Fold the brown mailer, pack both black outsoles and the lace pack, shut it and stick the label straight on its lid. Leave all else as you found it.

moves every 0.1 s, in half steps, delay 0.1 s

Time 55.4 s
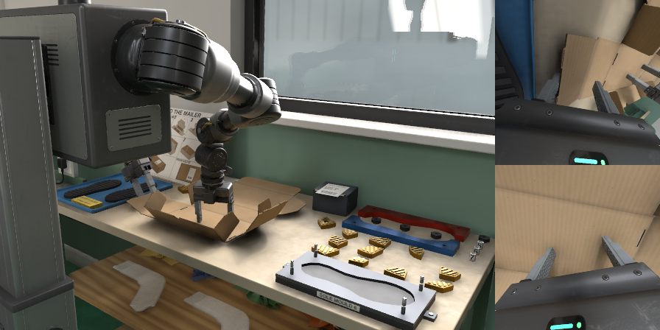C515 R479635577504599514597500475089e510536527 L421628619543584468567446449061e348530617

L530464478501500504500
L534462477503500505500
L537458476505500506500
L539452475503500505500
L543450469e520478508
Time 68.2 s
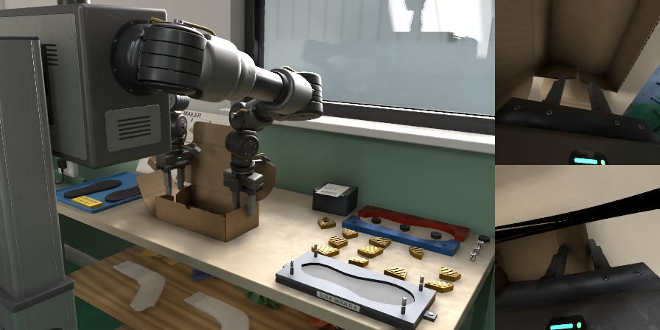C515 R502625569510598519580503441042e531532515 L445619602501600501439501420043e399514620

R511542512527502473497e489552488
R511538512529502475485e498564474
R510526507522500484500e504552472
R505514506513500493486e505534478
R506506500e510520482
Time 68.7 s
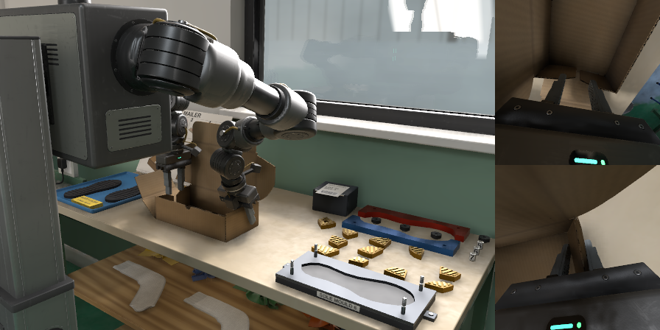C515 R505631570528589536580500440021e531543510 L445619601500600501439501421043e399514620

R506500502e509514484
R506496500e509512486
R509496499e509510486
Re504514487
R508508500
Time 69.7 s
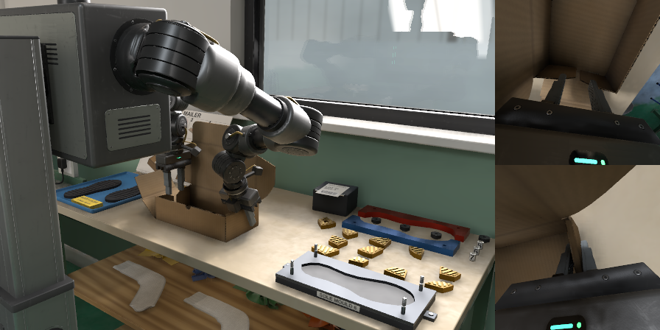C515 R506632569527589537580501440015e532550505 L445619601501600501439501421043e399514620

R506508500
hold
hold
hold
R504508501498500499505
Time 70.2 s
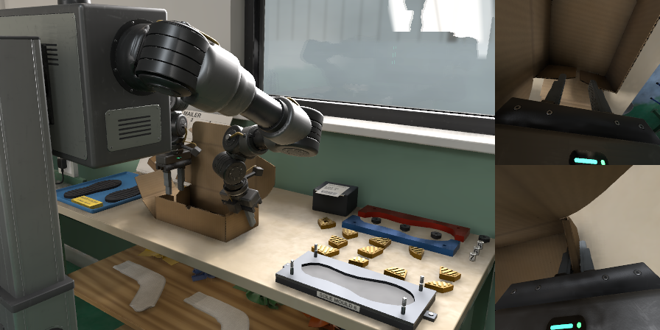C515 R506632569527589537580501440010e533550505 L445619601501600501439501421043e399514620

R504510501
R504506501
R503504503
hold
R503504503
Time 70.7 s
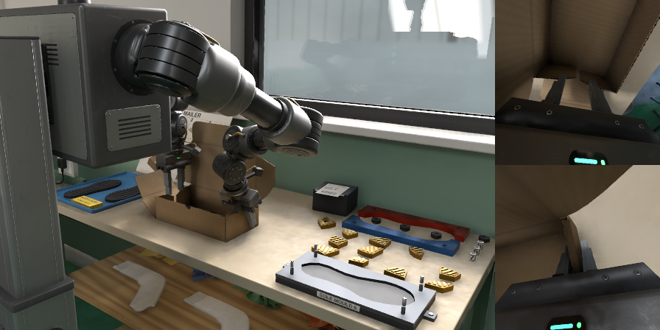C515 R506632569527589537580500440015e532550505 L445619601501600501439501421043e399514620

R504506501500500500493
hold
hold
hold
hold
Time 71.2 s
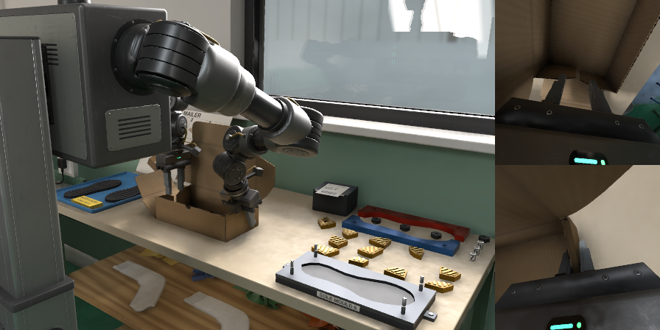C515 R506632569527589537580500440010e533550505 L445619601501600501439501421043e399514620

R501504503500500500497
hold
R501504503
hold
hold
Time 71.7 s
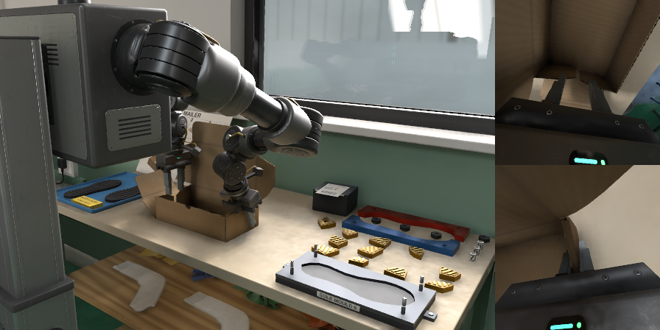C515 R506632569527589537580500440009e532550505 L445619601501600501439501421043e399514620

R501514503
R501522503
R501530503
R501536503
R502536501
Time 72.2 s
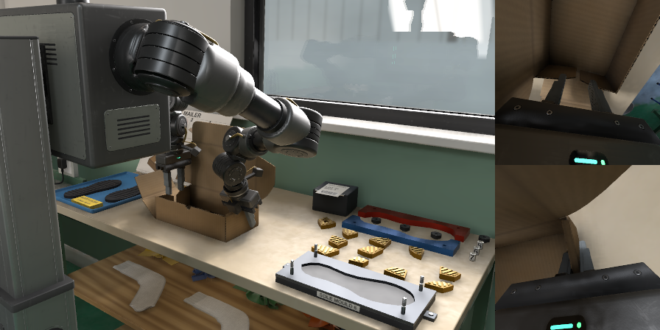C515 R506633569528589537580500440009e532550505 L445619601501600501439501421043e399514620

hold
hold
R503528503501500498510
R503528503501500498503
R503530503
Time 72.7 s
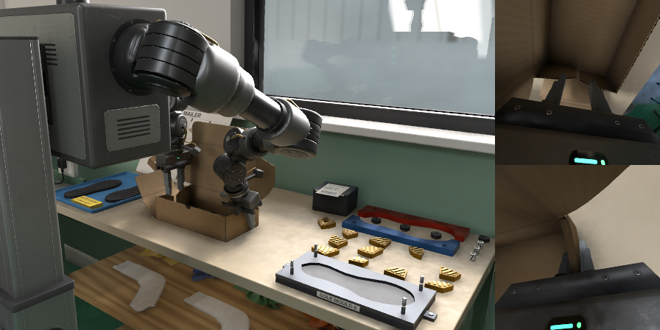C515 R506634569526590536580500440020e532551505 L445619601501600501439501421043e399514620

R505532504
R505534504
hold
hold
hold
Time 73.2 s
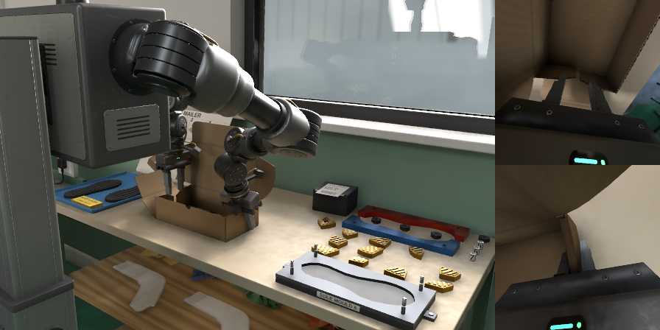C515 R506634569525591534580500440012e532551505 L445619601501600501439501421043e399514620

hold
R507524504
R507516504506502494495
R506514506
hold
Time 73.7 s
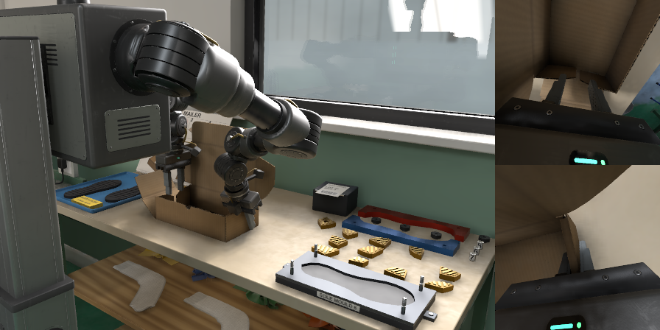C515 R506634568525591534580500440009e532551505 L445619601501600501439501421043e399514620

hold
R505516506506500495497
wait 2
R505512506 L485480500499490497507
R505508506 L474440496499480491511
Re499506496 L470424501495472488500e421450517
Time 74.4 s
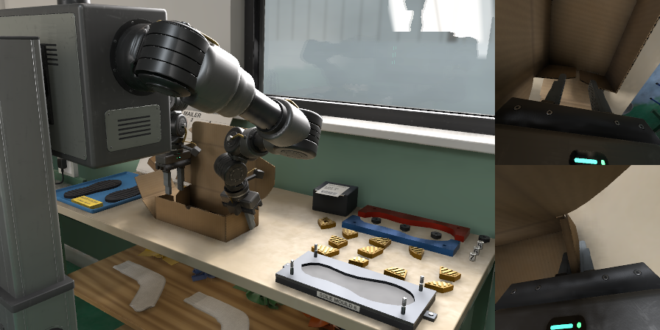C515 R506634569525590534580500440009e532551504 L443616601502600500443501418054e394511621

L467436504491466489500e421456513
L470452509486462490500e420472509
L471462514486462491503e421486505
L471468518485464493500e424494502
Re500500500 L471474518485464493500e427494498
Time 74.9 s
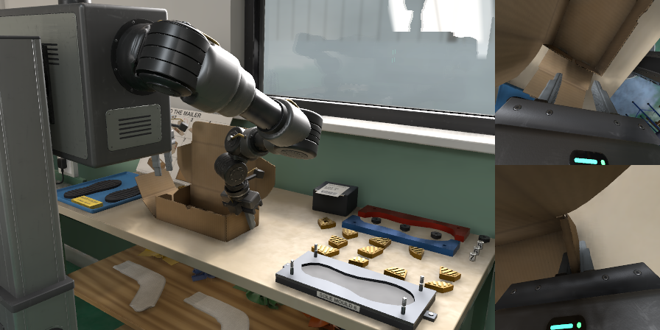C515 R506634569525590534580500440009e532551504 L435602603512599494470498405057e374504623

L475478521485462493500
L476484524483462495497
L479492527483464495500
L480496530482464497500
L482500532482464497495
